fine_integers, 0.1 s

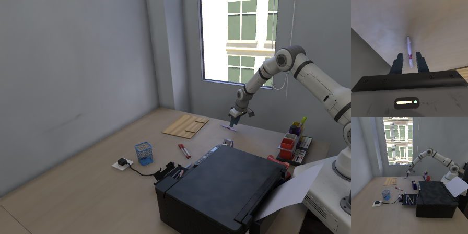R 752 150 48, 32 14 -94, -42 91 -1, 31. Base. Camera -523 786 785, 88 -19 -43, -26 -96 -9
75157,14954,4772,-5976,27303,953,3053,0,0,0

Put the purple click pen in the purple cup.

75097,14867,3743,-5952,27334,1121,3106,-4,0,3
